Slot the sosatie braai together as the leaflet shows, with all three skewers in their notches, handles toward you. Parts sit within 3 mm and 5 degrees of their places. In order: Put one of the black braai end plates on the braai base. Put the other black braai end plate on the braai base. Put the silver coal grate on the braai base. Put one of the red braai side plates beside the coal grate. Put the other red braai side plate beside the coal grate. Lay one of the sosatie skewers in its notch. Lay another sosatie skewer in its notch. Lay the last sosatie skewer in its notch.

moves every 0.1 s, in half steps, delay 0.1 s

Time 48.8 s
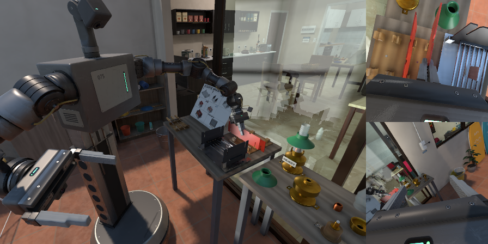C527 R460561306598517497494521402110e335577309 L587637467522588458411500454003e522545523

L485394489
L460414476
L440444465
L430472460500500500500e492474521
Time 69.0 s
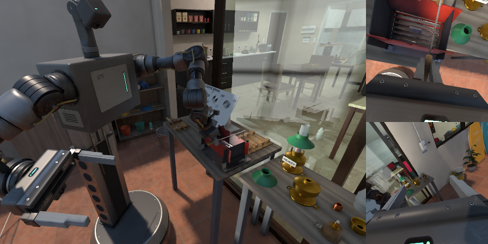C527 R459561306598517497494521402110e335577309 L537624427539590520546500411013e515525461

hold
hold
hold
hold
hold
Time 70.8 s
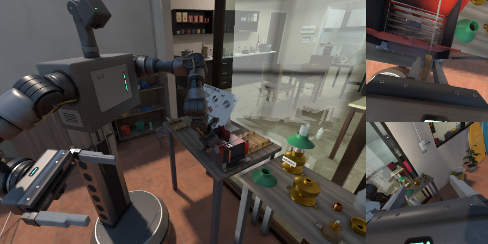C527 R459561306598517497494521402110e335577309 L537633427539590521547500412030e515533458

L501466502
L501440507500504500500
L497432530500516500500
L495446558500528500500e521438572
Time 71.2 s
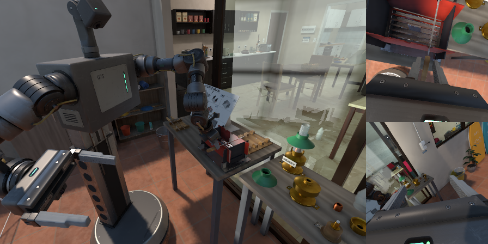C527 R460561306598517497494521402110e335577309 L537625427540590520545500411030e515528460

L495470576500538500500
L498488582500542500500
L496500583501544502500
L496500583501544502500
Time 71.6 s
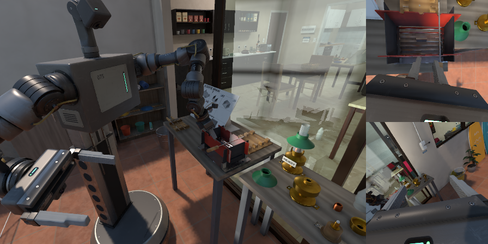C527 R459561307598517497494521402110e335577309 L536620441544589509521500402030e520519476

L493500583501542502500
L492500582498542501500e511516645
L492500582498542501500e502526653
L492500582500542500500e489538667
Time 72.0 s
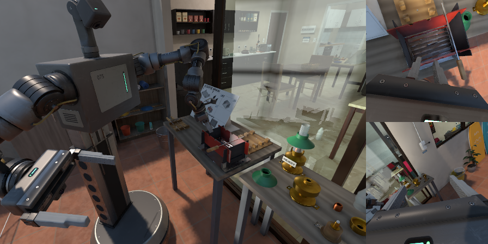C527 R459561306598517497494521402110e335577309 L535620455544590498496500400030e523519500

L492500582500542500500e472542671
L490502583500544500500
L486502590501544502500
L480502592500544500500
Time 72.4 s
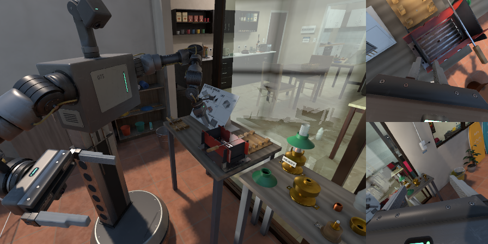C527 R460561306598517497494521402110e335577309 L534620473541590484464500407030e519526533

L471506600500544500500
L464508604500542500500
L455510609500540500500
L446512609500538500500
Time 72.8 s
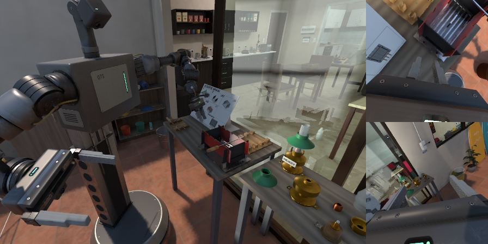C527 R460561307598517497494521402110e335577309 L528621493535590474439500420030e500533565

L437516606500534500500
L434516603500528500500
L431518600500524503500
L430520602501522502500e354528552
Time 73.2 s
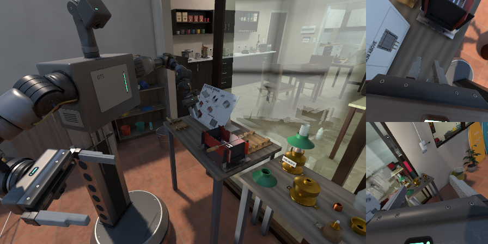C527 R459561307598517497494521402110e335577309 L518623511529590467425500434030e472540586

L428520600501522502500e356528539
L428520600500522500500e360528525
L426524600500520500500e369518514
L424530596500516500500e382512505
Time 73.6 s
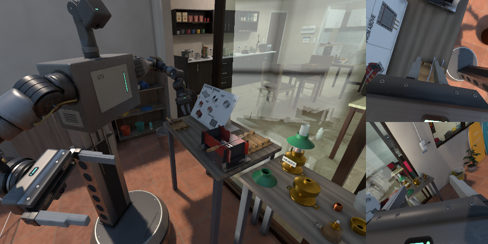C527 R459561306598517497494521402110e335577309 L502627534523590463415500447030e444545595

L423534591501510502500e395506499
L422538587501506502500
L425540582
L432538574500502500500
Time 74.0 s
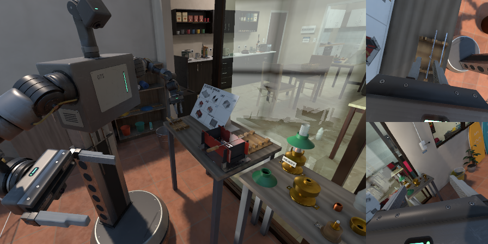C527 R459561306598517497494521402110e335577309 L489633549521590462412500452030e421547595

L441534563e447500491
L451526551e458500492
L468518533e473502494
L479512521e483498496
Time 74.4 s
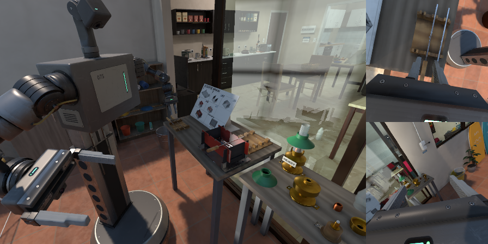C527 R459561307598517497494521402110e335577309 L476640563520590461412500453030e410546593

Le493502498
hold
L500500500
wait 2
L501524502
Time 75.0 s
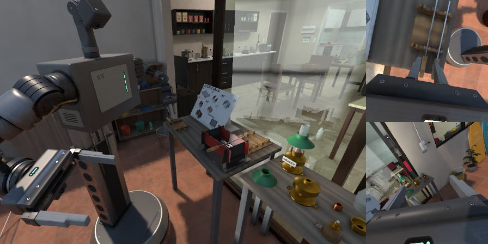C527 R459561306598517497494521402110e335577309 L475641565520590461412500453030e408546593

L503550503
L503566503
L504564502e520538498
L503548503e517532498
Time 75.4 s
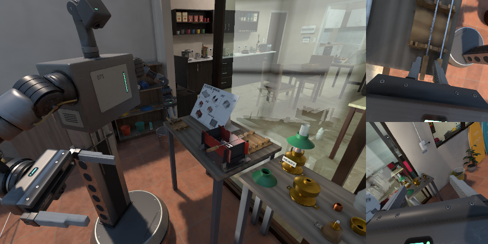C527 R459561306598517497494521402110e335577309 L475649565520590461412500453030e411550593

L501530502e509522498
L500514500
hold
hold
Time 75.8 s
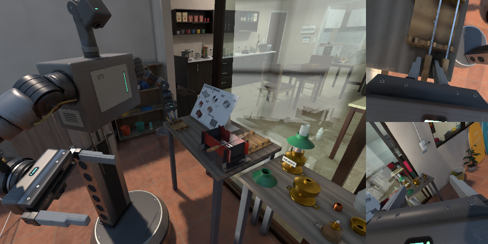C527 R459561306598517497494521402110e335577309 L475656566520590461412500453030e413555593

hold
L498500501500500500470
hold
hold
hold
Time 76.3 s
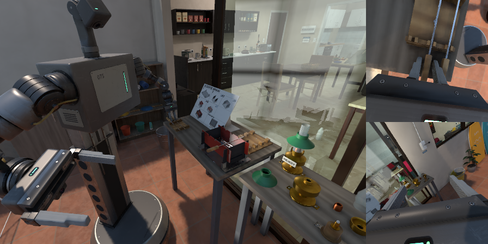C527 R459561306598517497494521402110e335577309 L475656566520590461412500453020e413555593

hold
hold
L502482499
L502452499
L509424486e487460503
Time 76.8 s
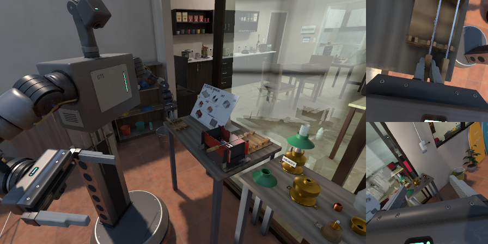C527 R459561306598517497494521402110e335577309 L475656566520590461412500453013e412554593

L523410466e493462504
L541416440e517474507
L556432421e546486510
L567446406e569496511
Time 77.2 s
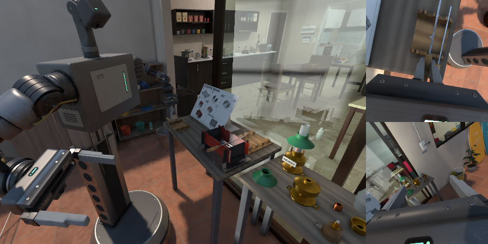C527 R459561306599517497494521402110e335577309 L479640560521590462412500453013e412547594

L569454402e586502510
L567458401500498500500e594500507
L564462401500496500500e605494504
L563466396499494498500e618494495
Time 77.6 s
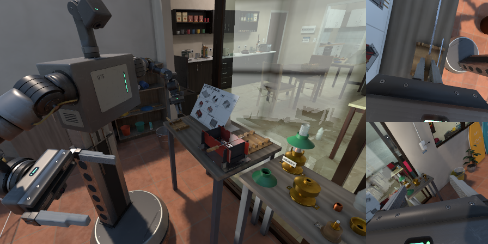C527 R460561307598517497494521402110e335577309 L490632544520590462412500453013e427546596

L562472395499492498500
L562474395499490498500
L561478393500488500500
L556478392500486500500
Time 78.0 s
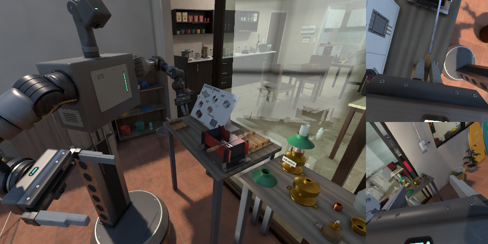C527 R459561306598517497494521402110e335577309 L502625524522590463414500449013e452544593

L555482390500480500500
L551484391499472498500
L548488394499464498500
L540490401499458498500e642466377
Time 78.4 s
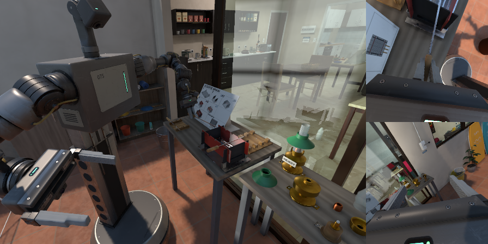C527 R460561306598517497493521402110e335577309 L515621500527590467422500437013e483537580

L534494411500456500500e626462365
L528496420499456498500e611462357
L523500429500458500500e595462350
L520502435500458500500
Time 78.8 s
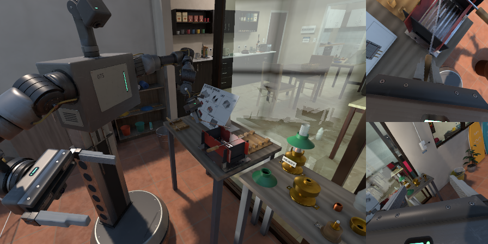C527 R460561306598517497493521402110e335577309 L522620482536590475443500418013e508530555

L517500437500456500500
L515502439499456498500
L514502443500456500500
L512504444500456500500
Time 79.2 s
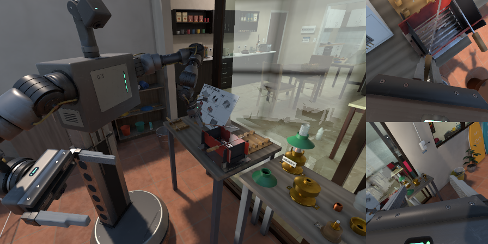C527 R460561306598517497493521402110e335577309 L525621471540590485465500406013e521524525

L512504444500456500500
L512504444500456500500
L512502444500456500500
L509502444500458500500
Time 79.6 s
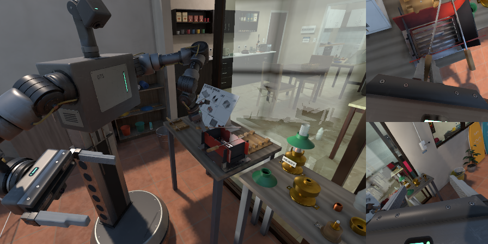C527 R459561306598517497494521402110e335577309 L527622458543590499497500400013e524522499

L509504444499458498500e484494397
L509504444500458497500e478486397
L510502448502460499500e476484409
L507504454500466500500
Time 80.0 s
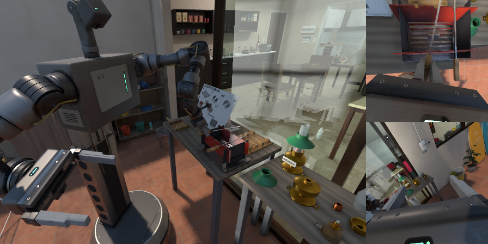C527 R460561306598517497494521402110e335577309 L529623447542590511526500403013e521520480

L507508462500472500500
L504512475499480498500
L504516486499488498500
L502514496
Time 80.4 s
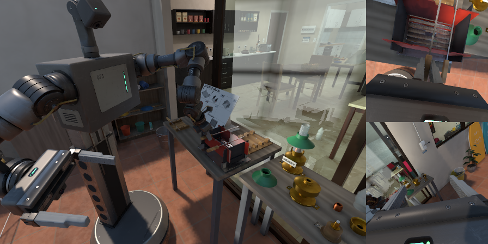C527 R459561306598517497494521402110e335577309 L530624439539590520545500411013e518522468

L499510498
hold
L500500500
hold
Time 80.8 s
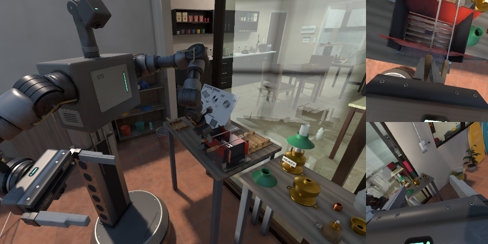C527 R459561306598517497494521402110e335577309 L531626439539590520547500412013e518524467

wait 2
L498510501501500502500
L498522501
L498530501
L500530500
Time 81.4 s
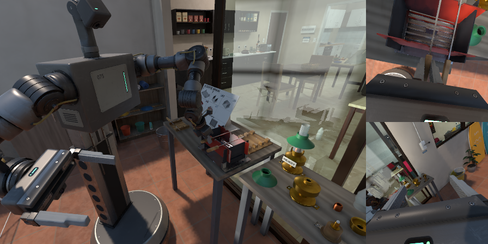C527 R459561306598517497494521402110e335577309 L530629439538590521547500412013e518525467

L500526500
L500518500
hold
hold
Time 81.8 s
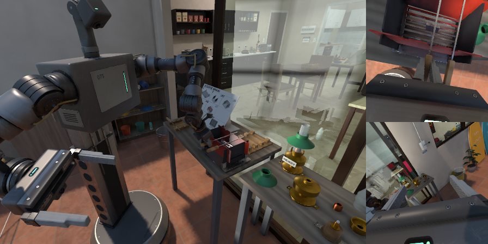C527 R459561306598517497494521402110e335577309 L531633439538590521547500412013e518529466

hold
L500498500500500500517
hold
L500496500
L501492502
L500466503
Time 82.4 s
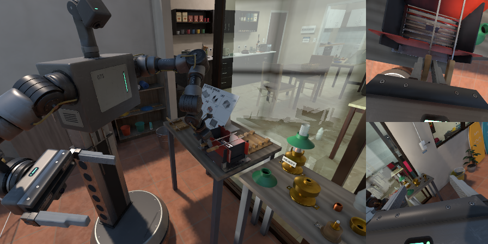C527 R459561306598517497494521402110e335577309 L531633439538590521547500412030e518529466

L500442506500504500500
L497432521500516500500
L496444541500528500500e509440559
L496466556500538500500
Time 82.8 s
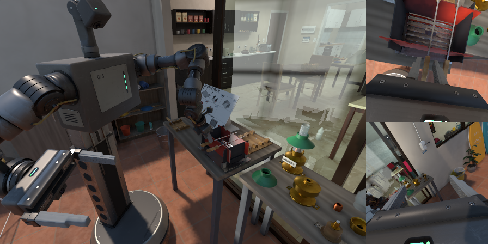C527 R460561306598517497494521402110e335577309 L530624440539590519543500410030e518522470

L496486562500542500500
L495500561501542502500
L495502561501542502500
L495500558500542500500
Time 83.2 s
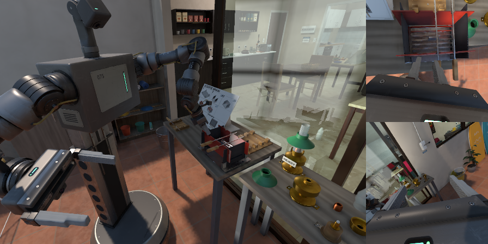C527 R459561306598517497494521402110e335577309 L530620451543590508518500402030e521516485

L493500559498542501500e508514621
L493500559498542501500e502526632
L493500562501542502500e494534644
L493500559500542500500e482546652
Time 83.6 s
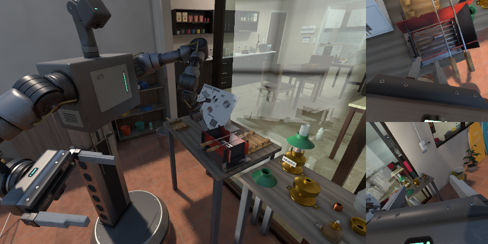C527 R459561306599517497494521402110e335577309 L529620463543590496489500401030e523519507

L492500560500542500500e467550659
L490502562500542500500
L489502563500544500500
L486502566500544500500
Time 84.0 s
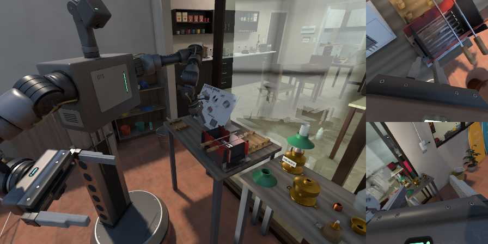C527 R460561306598517497494521402110e335577309 L527620474540590484462500407030e518527536

L481502570500544500500
L475504575500542500500
L468506582498542501500
L457508591500540503500
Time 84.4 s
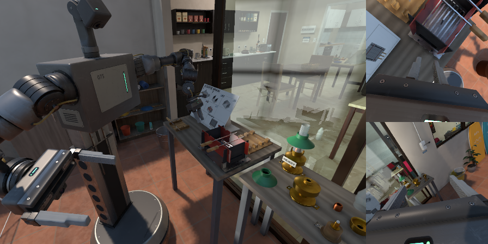C527 R460561306598517497494521402110e335577309 L525620486535590475440501420030e501533564

L448510599500538500500
L440514601500532500500
L433516599500526500500
L427518599501518502500
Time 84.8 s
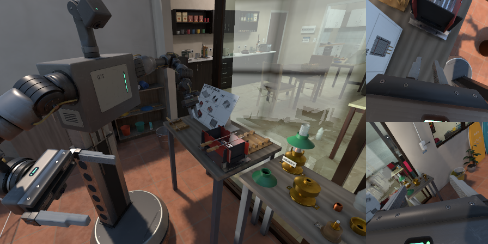C527 R460561307598517497494521402110e335577309 L515622506526590466420500440030e475539585

L424520596500512500500e350526544
L425522593500510500500e352526532
L423522594500510500500e354522519
L422524590501508502500e362514510
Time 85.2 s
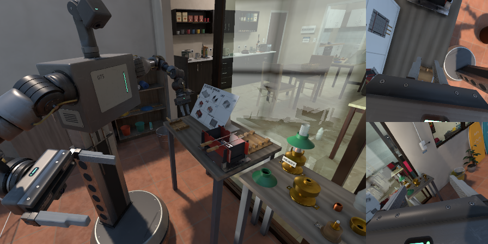C527 R460561306598517497494521402110e335577309 L500626525522590463414500448030e446544595

L419528587501506502500e374508499
L417536584501504502500e381504492
L417540581500504500500e390496487
L422540574e405502483
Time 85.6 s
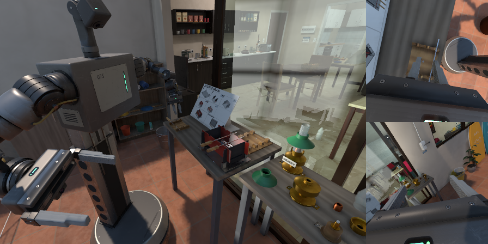C527 R459561306598517497494521402110e335577309 L485631543520591463412500452030e420546595

L428538566
L439534551
L449528542
L467518529
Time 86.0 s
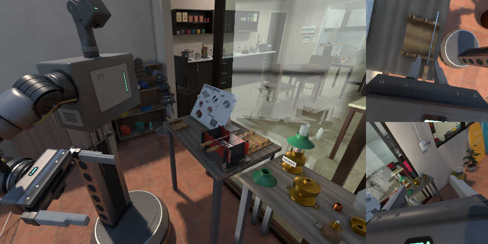C527 R459561307598517497494521402110e335577309 L471639556520590462412500453030e404546592

L479512519
L489506509
hold
hold
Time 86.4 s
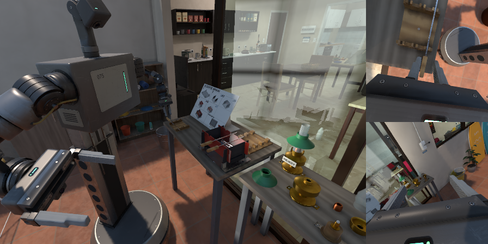C527 R459561306598517497494521402110e335577309 L466641560520590462412500453030e400545591

hold
hold
L503526503
L505552506e517538501
L505568506e518548500
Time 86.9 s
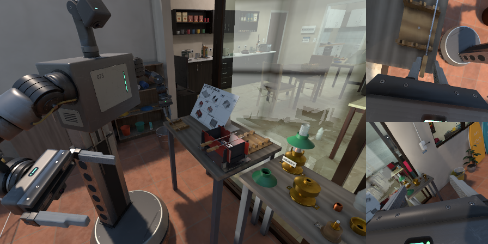C527 R459561306598517497494521402110e335577309 L466644561520590462412500453030e400546591

L503562503e514544498
L498546501e511532498
L500528500e510520499
L500512500e504510499
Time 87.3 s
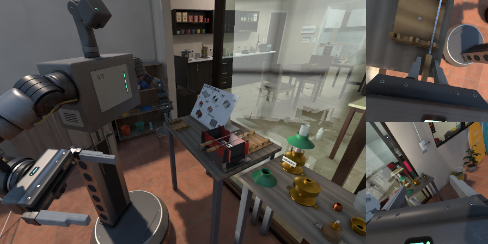C527 R460561307598517497494521402110e335577309 L467655561520590462412500453030e403554591

L500506500
hold
hold
hold
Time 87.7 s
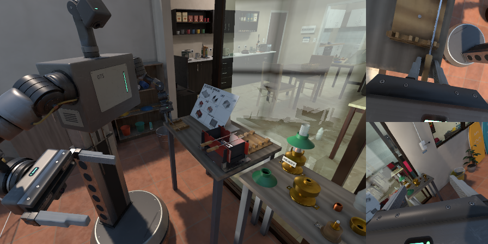C527 R459561306598517497494521402110e335577309 L467656561520590462412500453030e404555590

L500498500500500500470
hold
hold
hold
hold
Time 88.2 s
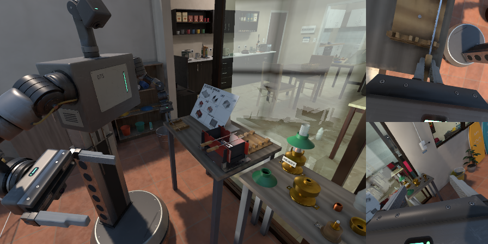C527 R459561306598517497494521402110e335577309 L466656561520590462412500453013e404555591

hold
L500484500
L502456499
L512426489e494458505
L529410475e508454509
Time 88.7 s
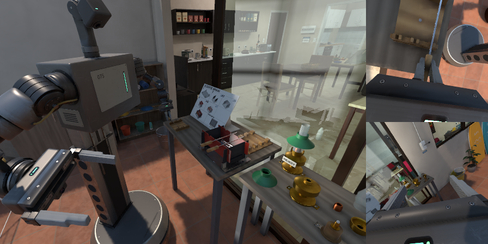C527 R460561307598517497494521402110e335577309 L467651561520591463412500453013e403553591

L550414456e533464513
L570432441e561480518
L584448429e585500518
L588456425e600506516
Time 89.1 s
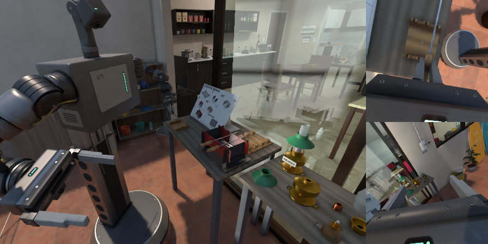C527 R459561306598517497494521402110e335577309 L477636552520591463412500453013e408545593

L589456422500498500500e610502513
L585460418500496500500
L581464413499494498500
L578470410499492498500
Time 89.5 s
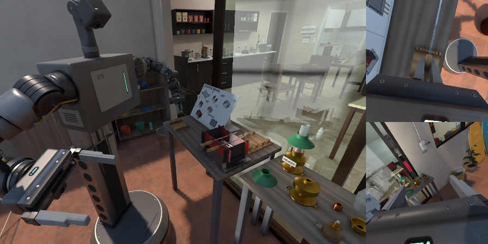C527 R459561307598517497494521402110e335577309 L493628537520591463412500452013e429546596

L578474410499490498500
L575476407500488500500
L571478403500482500500
L566480399499474498500
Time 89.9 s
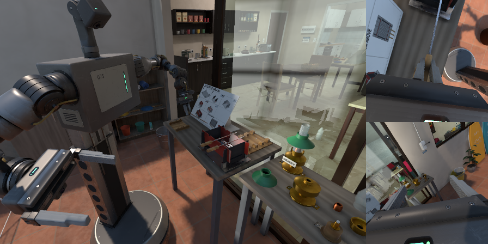C527 R459561307598517497494521402110e335577309 L508623519523591465416500445013e455542593

L556484400499466498500
L546488407499460498500e637470419
L535492416500458500500e632468408
L527496425500458500500
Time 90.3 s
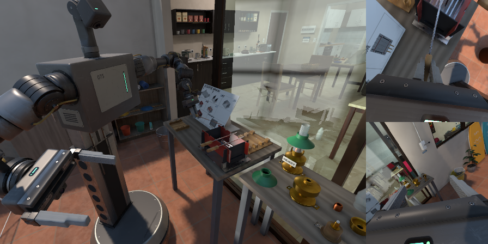C527 R460561306598517497493521402110e335577309 L519620500531590471431500428013e483537580

L519500430500458500500
L514500434499458498500
L511500440499458498500
L508502442500458500500
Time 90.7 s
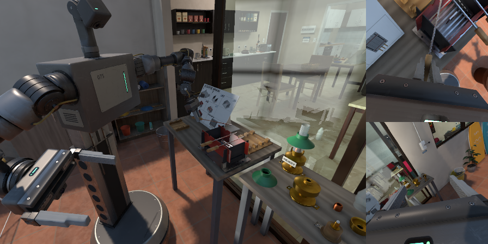C527 R460561306598517497493521402110e335577309 L522620487538590480454500411013e505532559

L505502445500456500500
L505504445500456500500
L503502446500456500500e545470343
L505504448500458500500e529472349
